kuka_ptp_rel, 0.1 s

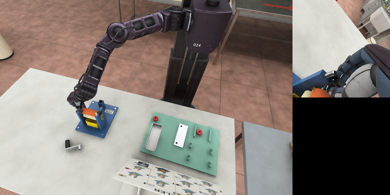R joints 99 57 -136 52 80 -74 100, 452 -593 155, -13 1 -99, -21 -98 2, 15, tips 13 24 105, 17 52 105, 4 52 105, -11 46 102, -23 48 92. Torso joints 759. Base. Camera 891 -237 860, -60 -4 -80, -9 100 3

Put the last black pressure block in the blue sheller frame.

PTP_REL {A1 -0.13, A2 -0.06, A3 0.03, A4 -0.12, A5 0.05, A6 0.07, A7 -0.02}
GRIP(11.6)
